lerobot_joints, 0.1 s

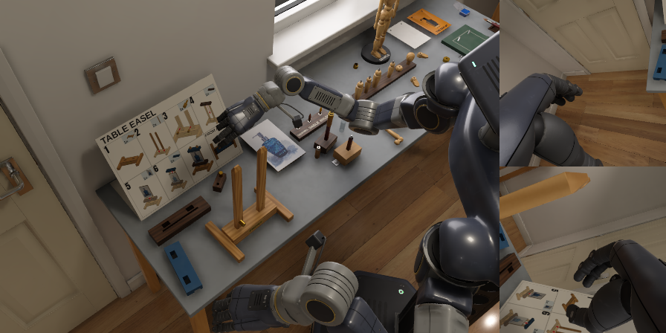R joints 41 46 -45 92 63 -62 -61, 613 -148 290, 63 9 -77, 29 89 34, 30, tips 15 24 125, 23 69 125, 6 69 125, -10 40 66, -21 39 59. L joints 81 89 -48 106 85 -96 22, 421 364 428, 0 0 -100, -100 0 0, 96, tips 15 12 123, 21 -106 124, 4 -106 125, -13 -107 122, -28 -104 102. Torso joints 626. Base. Camera 363 648 1268, 13 -59 -80, -98 -21 0
{"right_j1.pos": 40.7, "right_j2.pos": 45.6, "right_j3.pos": -45.0, "right_j4.pos": 92.5, "right_j5.pos": 63.5, "right_j6.pos": -61.6, "right_j7.pos": -60.9, "right_grip.pos": 31, "right_thumb_x.pos": 14.9, "right_thumb_y.pos": 23.9, "right_thumb_z.pos": 124.5, "right_index_x.pos": 23.5, "right_index_y.pos": 69.1, "right_index_z.pos": 125.3, "right_middle_x.pos": 6.5, "right_middle_y.pos": 69.1, "right_middle_z.pos": 125.3, "right_ring_x.pos": -10.1, "right_ring_y.pos": 40.1, "right_ring_z.pos": 65.9, "right_little_x.pos": -21.2, "right_little_y.pos": 39.2, "right_little_z.pos": 59.4, "left_j1.pos": 81.3, "left_j2.pos": 88.6, "left_j3.pos": -48.5, "left_j4.pos": 106.3, "left_j5.pos": 85.3, "left_j6.pos": -96.3, "left_j7.pos": 22.0, "left_grip.pos": 100, "left_thumb_x.pos": 15.1, "left_thumb_y.pos": 12.1, "left_thumb_z.pos": 123.1, "left_index_x.pos": 21.1, "left_index_y.pos": -105.7, "left_index_z.pos": 124.2, "left_middle_x.pos": 4.0, "left_middle_y.pos": -106.2, "left_middle_z.pos": 125.3, "left_ring_x.pos": -12.5, "left_ring_y.pos": -106.9, "left_ring_z.pos": 121.5, "left_little_x.pos": -28.1, "left_little_y.pos": -104.4, "left_little_z.pos": 102.2, "t1.pos": 626.2, "forward.pos": 0.0, "left.pos": 0.0, "turn_left.pos": 0.0}

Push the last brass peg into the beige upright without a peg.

{"right_j1.pos": 39.2, "right_j2.pos": 47.9, "right_j3.pos": -44.5, "right_j4.pos": 86.8, "right_j5.pos": 63.3, "right_j6.pos": -64.8, "right_j7.pos": -55.5, "right_grip.pos": 31, "right_thumb_x.pos": 15.1, "right_thumb_y.pos": 24.0, "right_thumb_z.pos": 124.5, "right_index_x.pos": 23.3, "right_index_y.pos": 69.7, "right_index_z.pos": 124.9, "right_middle_x.pos": 6.5, "right_middle_y.pos": 69.9, "right_middle_z.pos": 125.3, "right_ring_x.pos": -10.2, "right_ring_y.pos": 40.0, "right_ring_z.pos": 65.9, "right_little_x.pos": -20.8, "right_little_y.pos": 39.2, "right_little_z.pos": 59.4, "left_j1.pos": 81.3, "left_j2.pos": 88.6, "left_j3.pos": -48.4, "left_j4.pos": 106.3, "left_j5.pos": 85.3, "left_j6.pos": -96.3, "left_j7.pos": 22.0, "left_grip.pos": 100, "left_thumb_x.pos": 15.1, "left_thumb_y.pos": 12.1, "left_thumb_z.pos": 123.1, "left_index_x.pos": 21.1, "left_index_y.pos": -105.7, "left_index_z.pos": 124.2, "left_middle_x.pos": 4.0, "left_middle_y.pos": -106.2, "left_middle_z.pos": 125.3, "left_ring_x.pos": -12.5, "left_ring_y.pos": -106.9, "left_ring_z.pos": 121.5, "left_little_x.pos": -28.1, "left_little_y.pos": -104.4, "left_little_z.pos": 102.2, "t1.pos": 626.2, "forward.pos": 0.0, "left.pos": 0.2, "turn_left.pos": 0.0}
